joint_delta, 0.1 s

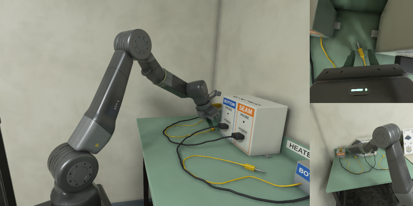R joints -12 40 75 -16 38 30, 722 34 25, 49 -7 -87, -14 -99 0, 39. Torso joints 256. Camera 17 -554 355, 50 83 -24, 85 -52 0

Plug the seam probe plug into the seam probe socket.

R501506507497482505500
